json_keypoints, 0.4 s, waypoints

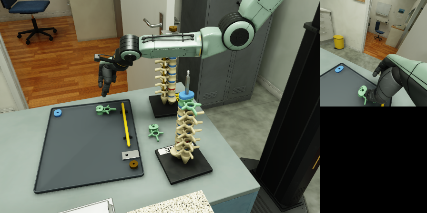R 702 -287 121, 34 1 -94, 4 -100 0, 30, tips 19 22 149, 20 90 150, 8 52 89, -14 48 80. Base. Camera 766 610 686, -26 -75 -60, -95 32 0
{"arm": {"points": [661.7, -288.7, 233.5, 701.2, -262.1, 120.6, 703.1, -311.9, 120.5], "thumb": [19.5, 22.1, 148.7], "index": [19.9, 89.7, 149.7], "middle": [8.1, 52.3, 89.3], "ring": [-13.5, 48.3, 79.7]}, "base": [0.0, 0.0, 0.000]}

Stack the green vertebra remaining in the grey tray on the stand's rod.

{"arm": {"points": [661.9, -288.9, 193.3, 701.4, -262.2, 80.4, 703.3, -312.1, 80.3], "thumb": [19.6, 22.0, 148.8], "middle": [8.1, 52.3, 89.4], "ring": [-13.6, 48.2, 79.7]}}
